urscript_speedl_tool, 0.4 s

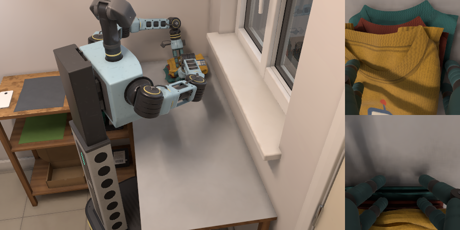R 32 1089 1581, -7 87 49, -99 0 -14, 44, tips 18 -30 131, 19 30 131, -19 29 130, -19 -30 131. L 6 1060 1715, 13 94 -31, -8 32 94, 112, tips 19 66 131, 19 -66 131, -19 -66 131, -19 66 131. Base. Camera 1119, -2 65 76, 100 3 0

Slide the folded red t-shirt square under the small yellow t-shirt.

speedl(in_tool([0.003, 0.021, 0.002, 0.00, 0.00, 0.00]), a=5) # right
rq_move(155) # right
set_thumb([0.000, 0.000, 0.000]) # right
set_index([0.000, 0.000, 0.000]) # right
set_middle([0.000, 0.003, -0.001]) # right
set_ring([0.000, 0.000, 0.000]) # right
speedl(in_tool([0.021, -0.001, -0.003, 0.00, 0.00, 0.00]), a=5) # left
rq_move(0) # left
set_thumb([-0.003, 0.003, -0.002]) # left
set_index([0.000, 0.000, 0.000]) # left
set_middle([0.000, 0.000, 0.000]) # left
set_ring([0.000, 0.002, 0.002]) # left
set_base([0.000, 0.000, 0.000])
